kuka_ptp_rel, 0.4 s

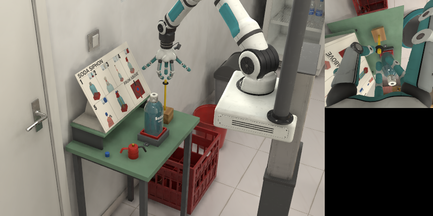R joints 33 44 96 0 41 -141, 534 -311 264, 0 0 -100, -30 95 0, 36, tips 0 -26 146, 113 -37 129, 15 21 147, -15 21 147, -111 -36 131. Torso joints 863. Camera -114 1542 1311, 28 -80 -53, -94 -35 2

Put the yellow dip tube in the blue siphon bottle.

PTP_REL {A1 -0.07, A2 1.82, A3 -0.16, A4 -0.01, A5 -1.66, A6 0.08}
GRIP(26.7)
SET_thumb({thumb_x 0.0, thumb_y 4.2, thumb_z -0.1})
SET_middle({middle_x -2.7, middle_y -4.1, middle_z 0.1})
SET_ring({ring_x 2.3, ring_y -3.2, ring_z 0.2})
